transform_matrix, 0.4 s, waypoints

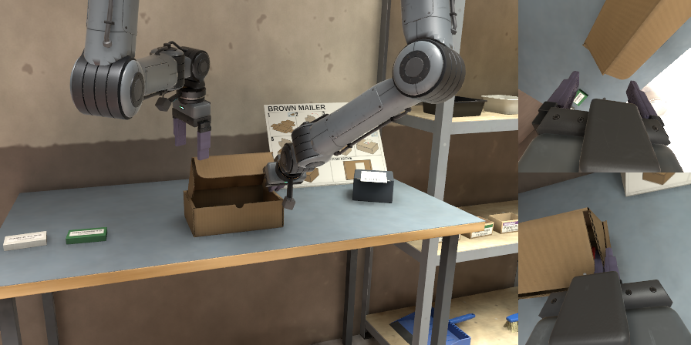R 355 -105 105, 83 -2 -56, -2 -100 0, 6. L 359 112 221, 21 -1 -98, -90 -40 -19, 89. Base. Camera -779 305 467, 92 -30 -26, -31 -95 0
right matrix: 0.558 -0.019 0.830 0.355 -0.012 -1.000 -0.015 -0.105 0.830 -0.001 -0.558 0.105; gripper: 0.006
left matrix: 0.391 -0.896 0.210 0.359 -0.916 -0.401 -0.007 0.112 0.091 -0.190 -0.978 0.221; gripper: 0.089
base: 0.000 0.000 0.000

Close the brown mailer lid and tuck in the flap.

right matrix: 0.559 -0.019 0.829 0.355 -0.012 -1.000 -0.015 -0.104 0.829 -0.001 -0.559 0.104; gripper: 0.005
left matrix: 0.151 -0.988 0.039 0.363 -0.988 -0.152 -0.001 0.078 0.007 -0.038 -0.999 0.224
